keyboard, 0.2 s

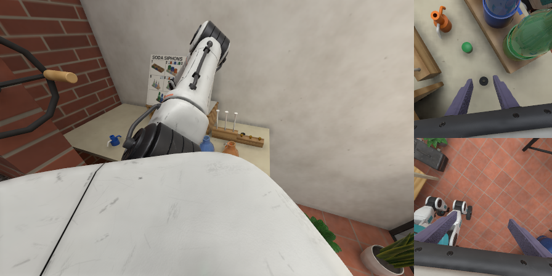R 257 233 -395, 0 100 0, 19 0 -98, 128. L -91 454 603, 16 98 -13, -66 0 -75, 50. Base. Head 79 38. Camera 532, 0 62 78, 100 0 0

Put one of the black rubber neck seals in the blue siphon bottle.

L> a1 f16 w1 j1
